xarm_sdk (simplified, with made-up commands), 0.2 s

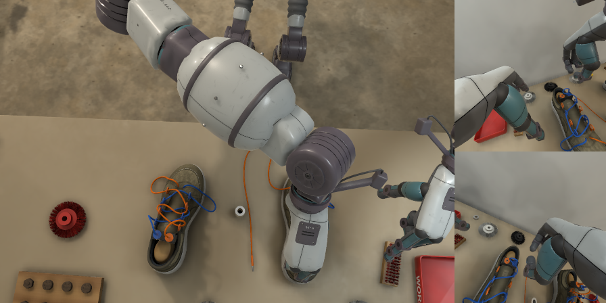R 922 130 208, -3 2 -100, 100 -6 -3, 4, tips 24 40 133, 27 76 135, 9 54 92. L 854 297 204, 17 -36 -92, -98 -10 -14, 73, tips 22 7 153, 22 -119 156, 9 -54 92. Base. Camera 980 5 1023, -27 -6 -96, -16 99 -1
right.set_servo_cartesian([921.9, 130.0, 208.4, -178.5, -1.0, 86.6])
right.set_gripper_position(32)
right.move_thumb(24.4, 40.1, 132.6)
right.move_index(26.6, 75.6, 134.7)
right.move_middle(9.0, 54.5, 92.0)
left.set_servo_cartesian([853.6, 297.3, 204.4, -171.0, -21.6, -87.3])
left.set_gripper_position(520)
left.move_thumb(21.8, 6.5, 153.4)
left.move_index(21.6, -119.4, 155.7)
left.move_middle(8.8, -54.0, 92.5)
base.move(0.0, 0.0, 0.0)

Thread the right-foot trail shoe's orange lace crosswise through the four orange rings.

right.set_servo_cartesian([928.1, 114.1, 206.4, -179.6, -2.5, 72.1])
right.set_gripper_position(4)
right.move_thumb(24.4, 43.1, 131.6)
right.move_index(26.6, 71.5, 133.7)
right.move_middle(9.0, 54.5, 91.0)
left.set_servo_cartesian([848.7, 289.6, 204.3, -171.1, -21.1, -87.8])
left.set_gripper_position(438)
left.move_thumb(21.8, -3.5, 153.4)
left.move_index(21.6, -112.4, 154.7)
left.move_middle(8.8, -54.0, 92.6)
